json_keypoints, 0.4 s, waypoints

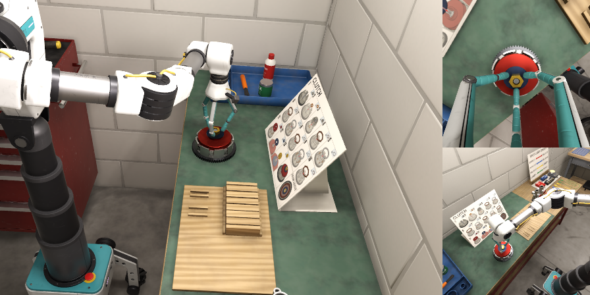R 542 228 89, 0 0 -100, -97 -26 0, 39, tips 0 -26 199, 22 13 200, -23 13 199. Base. Camera 531 -932 977, 2 77 -64, 100 2 7
{"arm": {"points": [542.0, 228.5, 208.5, 570.5, 235.7, 88.5, 513.6, 220.6, 88.5], "thumb": [0.0, -25.8, 199.3], "index": [21.9, 12.6, 199.5], "middle": [-22.8, 13.4, 199.2]}, "base": [0.0, 0.0, 0.000]}

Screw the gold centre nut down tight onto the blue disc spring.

{"arm": {"points": [541.6, 227.8, 207.6, 565.1, 235.0, 87.6, 517.9, 220.2, 87.7], "thumb": [0.0, -21.8, 199.3], "index": [17.9, 9.6, 199.5], "middle": [-18.8, 11.4, 199.2]}, "base": [0.0, -0.2, 0.000]}
